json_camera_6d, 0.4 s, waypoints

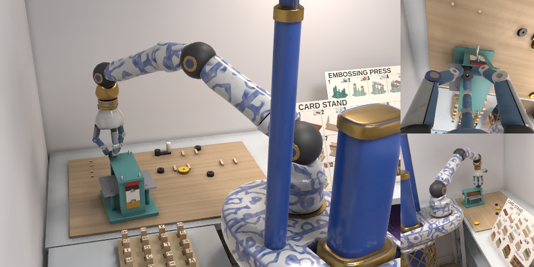R -275 55 1700, 1 91 42, 100 3 -8, 19, tips 0 -17 146, 15 9 146, -16 9 147. Base. Camera 935, -1 -91 -43
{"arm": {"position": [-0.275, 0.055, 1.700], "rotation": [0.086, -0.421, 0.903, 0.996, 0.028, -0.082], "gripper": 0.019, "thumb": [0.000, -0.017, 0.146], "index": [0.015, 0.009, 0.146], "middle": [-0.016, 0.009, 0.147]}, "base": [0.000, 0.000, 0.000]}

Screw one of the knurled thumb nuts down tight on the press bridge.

{"arm": {"position": [-0.274, 0.057, 1.700], "rotation": [0.547, -0.359, 0.756, 0.837, 0.217, -0.502], "gripper": 0.004, "thumb": [0.000, -0.004, 0.141], "index": [-0.001, 0.002, 0.137], "middle": [0.000, -0.002, 0.138]}, "base": [0.000, 0.000, 0.000]}
